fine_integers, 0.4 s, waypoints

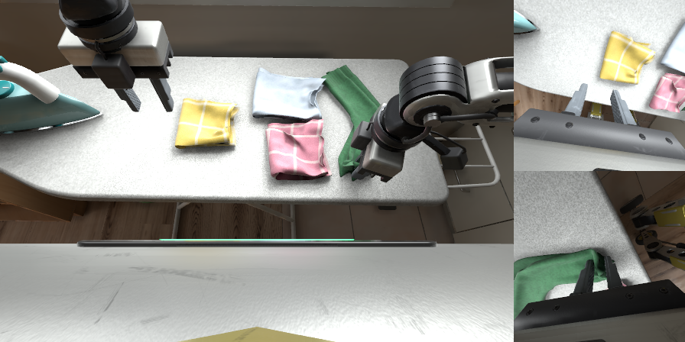R 300 -200 895, 1 0 -100, -93 36 -1, 21. L 359 169 1012, 0 0 -100, 0 -100 0, 43. Base. Head 0 66. Camera 99 0 1325, 41 0 -91, 0 -100 0
29977,-20041,89472,-17747,25804,-117,2059,35923,16931,101224,-31383,-31,33,4318,0,0,0,4,11501

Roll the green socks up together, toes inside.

30204,-20190,89166,-17749,25880,0,1185,35945,16914,101226,-31380,-30,37,4318,2,1,-4,4,11492
